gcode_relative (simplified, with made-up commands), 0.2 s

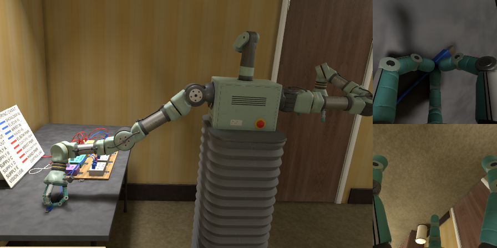R 232 -474 367, 0 0 -100, 100 0 0, 142, tips 0 -82 147, 71 41 147, -71 41 147. L -120 802 6, -54 7 -84, -84 8 54, 7, tips 0 15 131, 9 -4 133, -8 -4 133. Base. Camera -1267 388 719, 96 -11 -27, -9 -99 7

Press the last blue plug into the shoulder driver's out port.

T1 G91 G1 X0.0 Y0.4 Z0.2
T2 G91 G1 X0.0 Y0.0 Z5.5 A0.0 B0.0 C0.0 S0.0
